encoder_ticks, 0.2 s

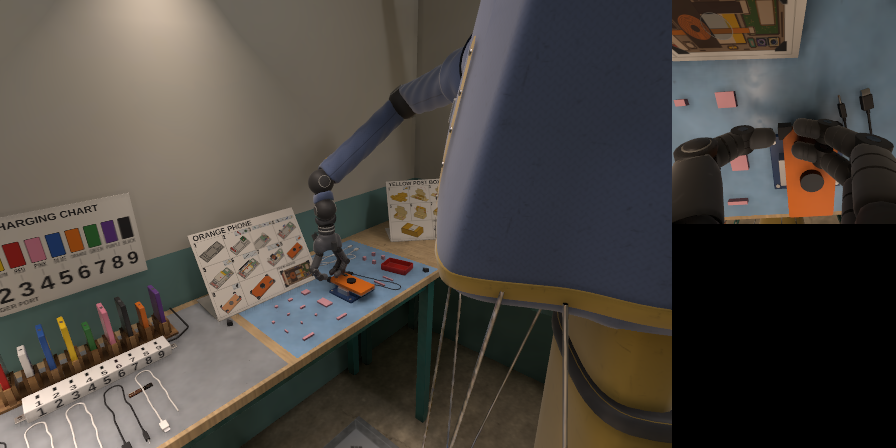R joints 78 65 -117 107 -55 -15 -105, 569 -477 47, -1 0 -100, -59 -81 0, 19, tips 0 -22 159, 15 20 161, -15 20 160. Torso joints 918. Base. Camera 155 648 676, 30 -89 -33, -95 -30 -5
2940,2787,715,3267,1421,1876,850,19,0,-22,159,15,20,161,-15,20,160,918,0,0,2048

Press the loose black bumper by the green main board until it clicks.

2937,2786,715,3265,1425,1874,848,19,0,-22,159,15,20,161,-15,20,160,918,0,0,2048
